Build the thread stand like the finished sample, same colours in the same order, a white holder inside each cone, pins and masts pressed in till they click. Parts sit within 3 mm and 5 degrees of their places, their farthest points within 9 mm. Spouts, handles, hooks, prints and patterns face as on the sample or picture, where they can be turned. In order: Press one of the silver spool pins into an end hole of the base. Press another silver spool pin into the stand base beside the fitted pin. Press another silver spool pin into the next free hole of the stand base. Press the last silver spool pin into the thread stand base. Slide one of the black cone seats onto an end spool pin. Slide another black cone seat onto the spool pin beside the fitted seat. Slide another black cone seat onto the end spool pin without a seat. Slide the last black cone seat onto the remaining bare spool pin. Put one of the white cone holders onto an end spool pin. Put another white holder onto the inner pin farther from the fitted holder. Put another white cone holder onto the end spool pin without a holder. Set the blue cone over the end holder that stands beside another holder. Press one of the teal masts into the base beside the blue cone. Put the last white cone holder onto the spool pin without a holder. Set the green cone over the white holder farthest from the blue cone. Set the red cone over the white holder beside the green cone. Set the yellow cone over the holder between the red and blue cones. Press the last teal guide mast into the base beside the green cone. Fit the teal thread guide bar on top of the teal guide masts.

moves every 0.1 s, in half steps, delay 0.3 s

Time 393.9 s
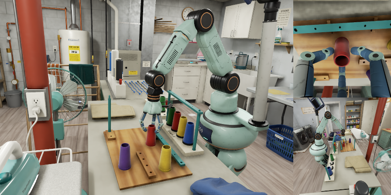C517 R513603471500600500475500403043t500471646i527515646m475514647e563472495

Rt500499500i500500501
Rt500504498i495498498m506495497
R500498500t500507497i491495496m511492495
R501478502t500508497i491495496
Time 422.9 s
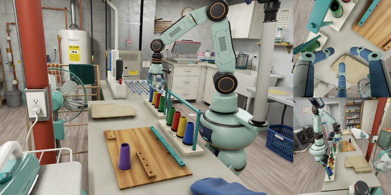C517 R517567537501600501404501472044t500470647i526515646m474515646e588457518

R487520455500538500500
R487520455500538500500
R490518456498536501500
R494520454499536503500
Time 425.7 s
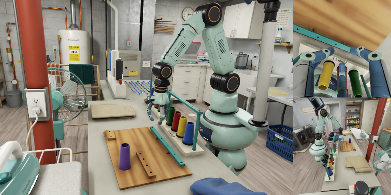C517 R522594477500600500485500599044t500470647i526515646m474515646e573464501

R522536467500530500500
R518538473498524501500
R510538484498516501500
R505538493500508500500
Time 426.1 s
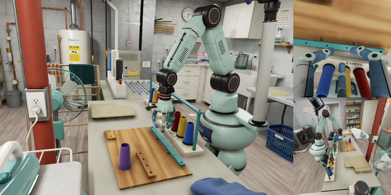C517 R527601469500600501511499599044t500470647i526515646m474515646e570467496

R502524499
hold
R500500500
hold
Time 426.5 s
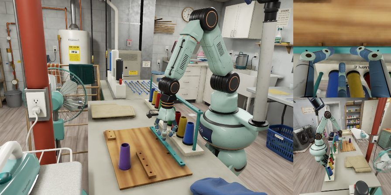C517 R529609467500600501519499598044t500470647i526515646m474515646e566471492

R500504500
R498520501
R498538501t500505500i496498500m504498500
R497542499
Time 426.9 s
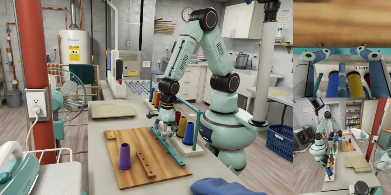C517 R529610467500600500519500598044t500470647i526515646m474515646e566471492

R498536501i496498500
R499522503t500503499i496498499m504498499
Rt500505498i495497498m505497498
Rt500499500i500500501m500500501
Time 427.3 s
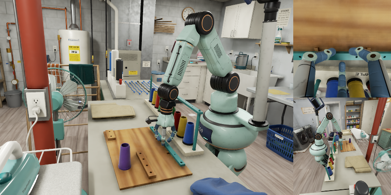C517 R529617467500600501519499598035t500475647i523513646m477513646e560476489

Ri501501501m499501501
Rt500502500i497499500m504498499
Rt500504499i495498498m506497498
Rt500504499
Rt500504499i496498498m505497498
Rt500503499
Ri497499499m506496498
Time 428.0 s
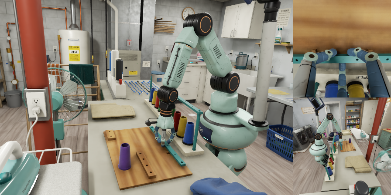C517 R529618467500600500519500598029t500478646i519510645m480512646e560477488

R500496500
R500474500i497500500
R498450505i497501500
R491434527
R481428549
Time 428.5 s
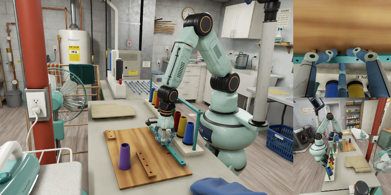C517 R528614467500600500519500598028t500479646i519510646m480512646e561475489

R475430568500502500500
R474438579
R472444586
R473448593
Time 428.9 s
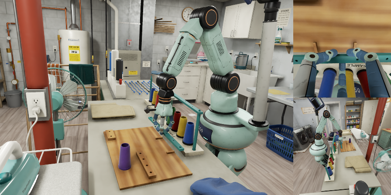C517 R525601477500600500519500598028t500479646i519510646m480512647e570466499

R475452596502502499500
R478454597
R480456598502502499500
R485460598
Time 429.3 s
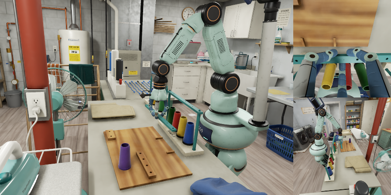C517 R518588500500600500520500598028t500479646i519510646m480512647e576461509

R487462599
R490462600502502499500i496502499m505495497
R491462602
R495462602
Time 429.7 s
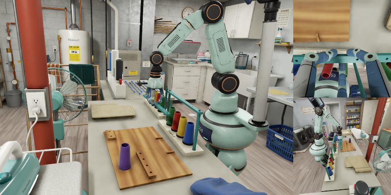C517 R515580519500600500521500598028t500479646i519510646m480512647e581459515

R499462605503502501500i497498499m506497498
R502464601
R505464599
R509464602
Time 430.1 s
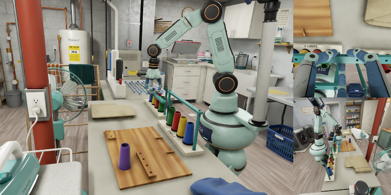C517 R514570545500600500523500597028t500479646i518510646m479512646e583459520

R513466602502502499500
R515466601
R518468602
R522470602502502499500
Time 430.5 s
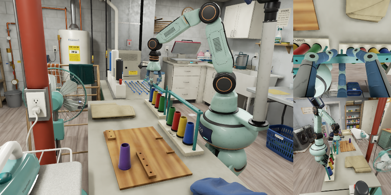C517 R516563565500600500523500597028t500479646i518509646m479512646e582459526

R526474601
R529478602i497500499m505497498
R528490591500502500500
R527500580
